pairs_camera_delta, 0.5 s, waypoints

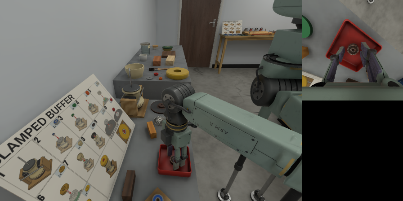R 82 201 513, 4 86 51, 45 44 -77, 45. Camera 470, -4 -85 -52

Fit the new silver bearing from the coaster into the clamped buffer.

position x=-14 y=-36 z=-52 grip=+3
